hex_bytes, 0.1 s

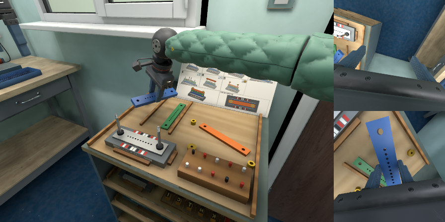R -55 315 575, -24 95 20, -53 -30 79, 40. L -430 106 473, 0 100 0, -93 0 37, 110. Base. Camera 431, -2 56 83, 100 3 0

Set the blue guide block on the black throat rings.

8677BA7B98317D38DCBCC800800800800800800000800800800
